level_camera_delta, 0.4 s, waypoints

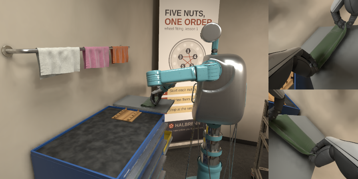R 228 442 1503, -6 100 2, -95 -6 32, 0, tips 17 46 121, 21 59 124, 4 55 124. L 164 444 1311, -6 100 3, 87 7 -49, 0, tips 16 -42 123, 22 -54 124, 5 -52 123. Base. Camera 1439, 0 24 97, 100 1 0

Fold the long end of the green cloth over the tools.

R501500499500500500500t501517492i499484494m500495498 L500500500500500500500t503479490i498514494m500505497 B500500500
